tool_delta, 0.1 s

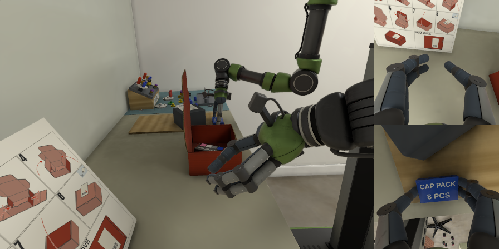R 121 373 1031, -14 99 2, 5 -1 100, 73, tips 0 -43 145, 12 47 147, -12 48 146. L 39 216 333, -85 53 2, 2 0 100, 30, tips 0 24 145, 12 -23 146, -12 -23 146. Base. Camera 399, -2 35 94, 100 6 0

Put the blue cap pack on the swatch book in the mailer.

R501499494501500500485t500520497i500480498m500482499 Lt500499500i500500500m500500500 B500500500
